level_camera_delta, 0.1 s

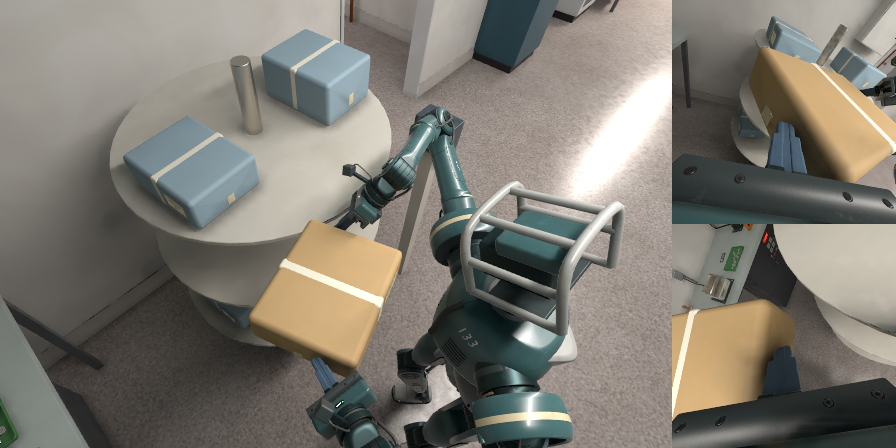R 5 770 557, -65 73 -21, 12 37 92, 0. L -32 761 229, -46 34 82, 80 -23 55, 0. Camera 1266, 0 80 60, 100 0 0

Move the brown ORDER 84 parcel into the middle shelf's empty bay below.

R500508490496496502500 L504512514502503500501
